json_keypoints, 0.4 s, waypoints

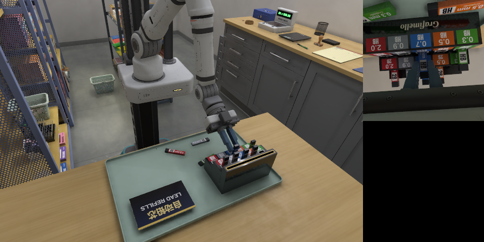R 639 137 949, 88 6 -47, -6 100 0, 15. Base. Camera 1066 -228 1460, -73 30 -61, 36 93 2
{"arm": {"points": [533.3, 129.8, 1005.3, 640.0, 119.2, 948.6, 637.8, 154.3, 948.7]}, "base": [0.0, 0.0, 0.000]}

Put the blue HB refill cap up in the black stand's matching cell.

{"arm": {"points": [530.9, 128.7, 995.4, 638.6, 120.0, 940.8, 636.6, 152.1, 941.0]}}
